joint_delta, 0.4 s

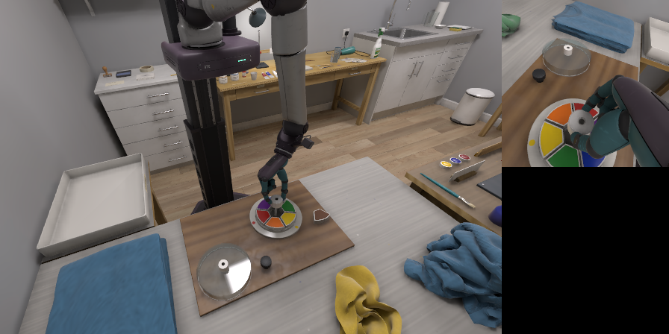R joints -10 83 15 98 81 -58 36, 463 27 104, 41 -4 -91, -12 -99 -1, 19, tips 15 23 124, 15 69 125, 6 45 63, -10 42 56, -22 42 51. Torso joints 950. Base. Camera 849 -266 638, -68 36 -64, 50 87 -3

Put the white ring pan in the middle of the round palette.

R498519497482495503503485t501513498i502488497m500499500r500500500l500500500 B500500500
